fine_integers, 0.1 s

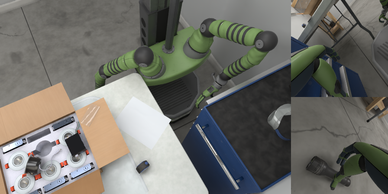R -184 -618 46, -27 2 -96, 54 -82 -17, 56, tips 15 5 146, 23 76 144, 7 76 143. L 386 83 565, 25 -12 -96, -5 99 -13, 118, tips 15 27 141, 23 -110 144, 6 -110 144. Camera 768 -586 2061, -37 19 -91, 46 89 0
-18449,-61793,4625,-28815,-8971,3796,5605,1503,524,14572,2286,7650,14369,658,7609,14334,38650,8255,56489,-1039,28857,-1840,11810,1513,2748,14093,2314,-11020,14383,612,-11031,14370

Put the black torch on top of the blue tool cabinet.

-18447,-61796,4144,-28814,-8976,3793,5579,1458,513,14492,2283,7668,14371,654,7616,14328,38665,8200,55942,-1033,28864,-1838,11810,1511,2746,14094,2315,-11017,14383,612,-11027,14370
